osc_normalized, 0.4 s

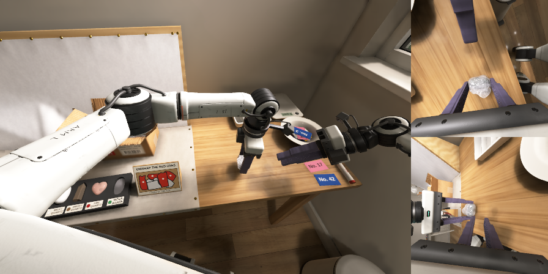R 499 -161 89, -9 76 -64, 8 -64 -77, 26. L 483 -35 46, 0 0 -100, -99 -13 0, 63. Base. Head 15 48. Camera 146 20 529, 65 17 -74, 26 -97 0

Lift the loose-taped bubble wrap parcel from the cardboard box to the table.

[0.000, 0.000, 0.000, 0.000, 0.000, 0.000, 0.59, 0.017, -0.050, -0.025, -0.001, -0.001, 0.112, 0.18, 0.000, 0.000, 0.000, 0.000, 0.000]
